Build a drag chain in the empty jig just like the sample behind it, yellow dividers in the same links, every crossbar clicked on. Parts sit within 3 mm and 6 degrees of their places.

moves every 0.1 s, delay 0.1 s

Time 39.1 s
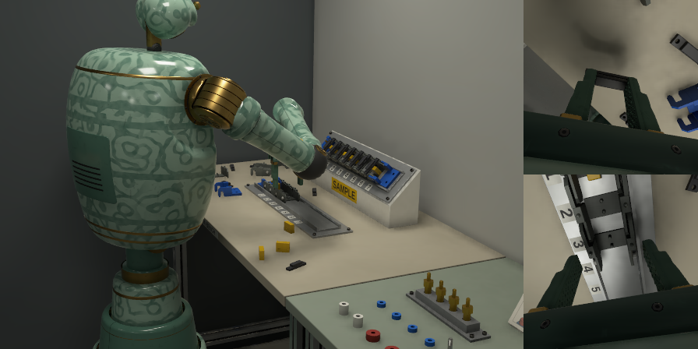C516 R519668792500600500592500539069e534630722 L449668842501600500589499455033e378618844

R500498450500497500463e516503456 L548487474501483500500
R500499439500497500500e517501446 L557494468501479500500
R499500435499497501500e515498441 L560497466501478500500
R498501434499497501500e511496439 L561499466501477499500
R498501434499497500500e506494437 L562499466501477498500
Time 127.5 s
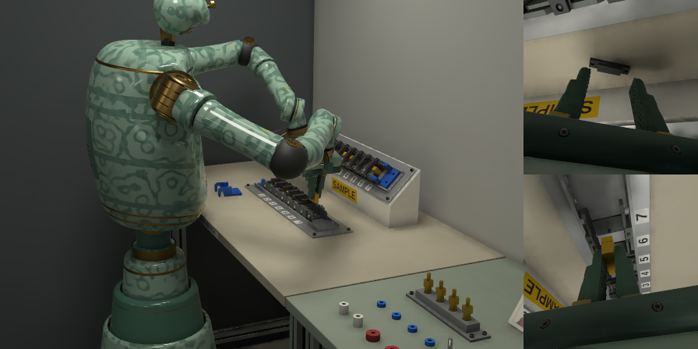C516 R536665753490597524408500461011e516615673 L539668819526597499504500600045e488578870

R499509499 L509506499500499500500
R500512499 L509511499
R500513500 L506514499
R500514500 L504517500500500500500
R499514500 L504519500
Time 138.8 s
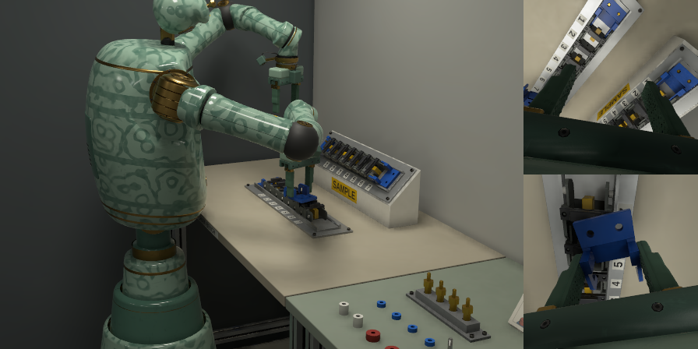C516 R531664753499600501417500444057e522607679 L520616821500600500566500575076e473550874

R524503472500515499500
R513503486500508499500
R505501495
hold
R499500500500500500500
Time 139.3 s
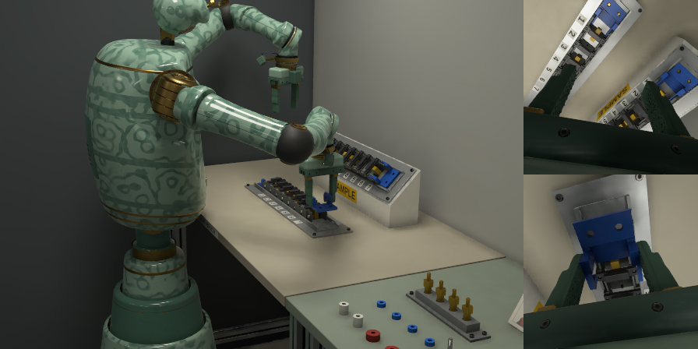C516 R540666743500600501408500461057e520606673 L520616821500600500566500575076e473550874

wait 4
L500500499
hold
hold
L499499500
R500500500
R500507501498501500500
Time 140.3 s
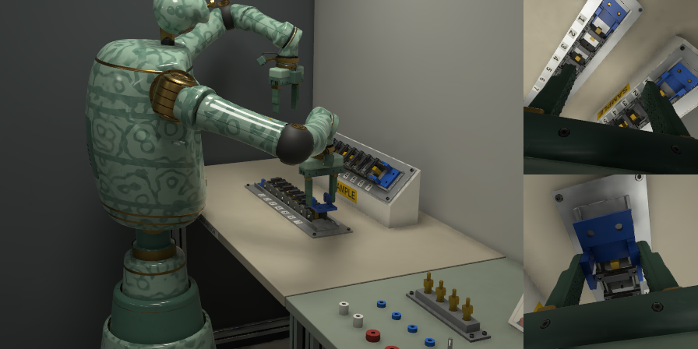C516 R540666743500600501408500461057e520606673 L520616820500600501566500575076e473550874

R501514502497502499500
R501515502
R499513501
R498510499
R497508499
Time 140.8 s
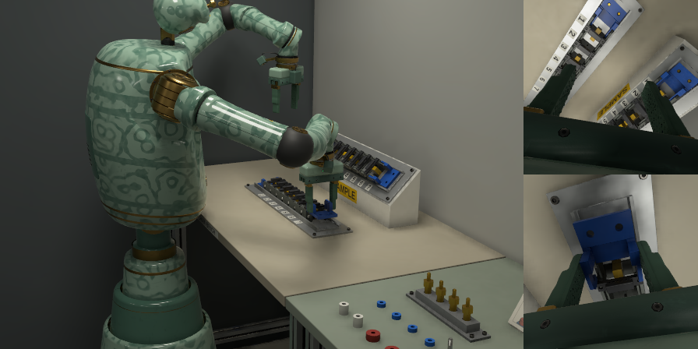C516 R541672744501600498407500463057e519610676 L520616820500600501566500575076e473550874

R498509499500499500500
R499511500500498500500
R500510500
R500509499
hold
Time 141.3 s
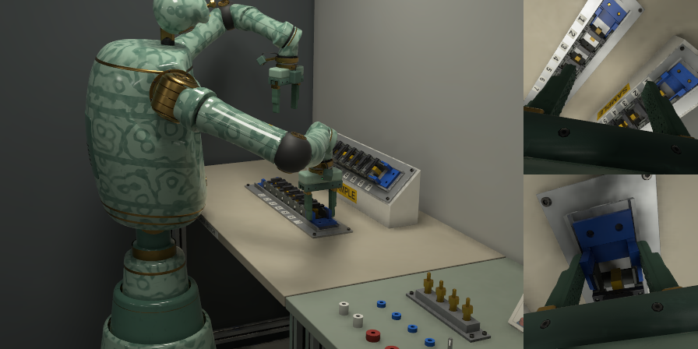C516 R540677744501600498408500461057e518613676 L520616820500600500566500575076e473550874

R499503500
hold
hold
R499502500499500499510
R499501500499500499512
R500499500
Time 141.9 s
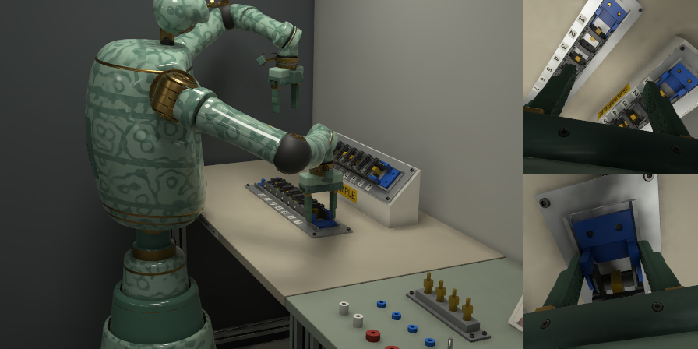C516 R540678743501600498408500461069e518613676 L520616820500600501566500575076e473550874

R500495500
R500481500
R499465499
R498452493
R496448484501500501500
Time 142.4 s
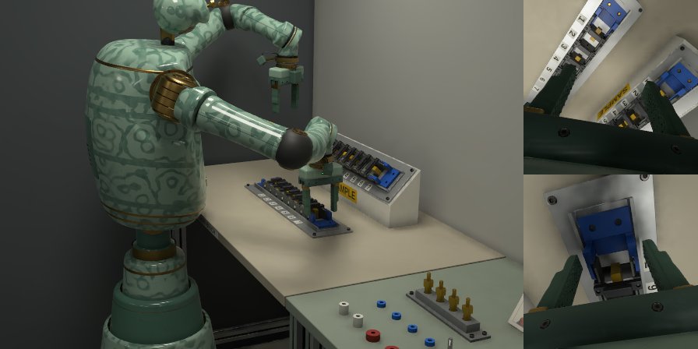C516 R540668743501600498408501461069e520605674 L520616820500600500566500575076e473550874

R493458470
R490474457500500501507
R488488449500500501500
R488496446501500501500
R488500446
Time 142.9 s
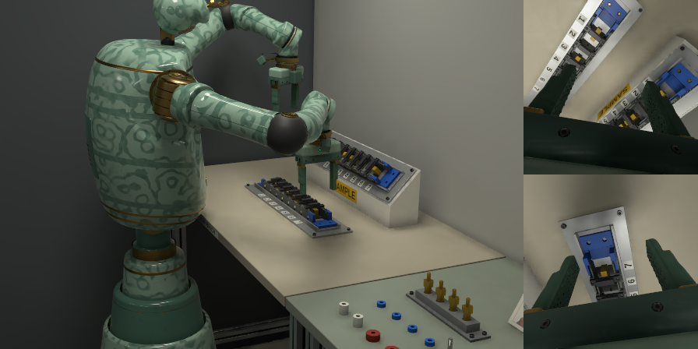C516 R536653724501600499408501461076e510596653 L520616820500600500566500575076e473550874

R489500451
R491500464500501501500
R495500478
R497500489
hold
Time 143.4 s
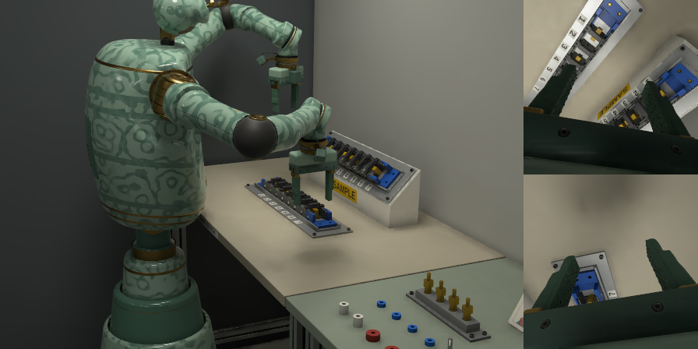C516 R533653705500600501407500462076e497594641 L520616820500600500566500575076e473550874

hold
hold
R500500500
hold
hold
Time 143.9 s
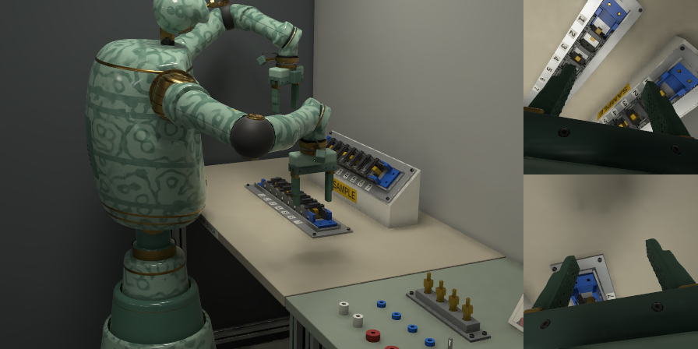C516 R532653704500600500407500462076e497594641 L520616820500600501566500575076e473550874

hold
hold
hold
hold
hold
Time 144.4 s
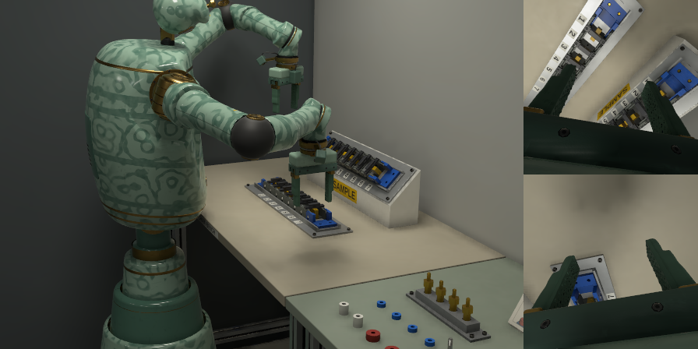C516 R532653704500600500407500462076e497594641 L520616820500600501566500575076e473550874

done
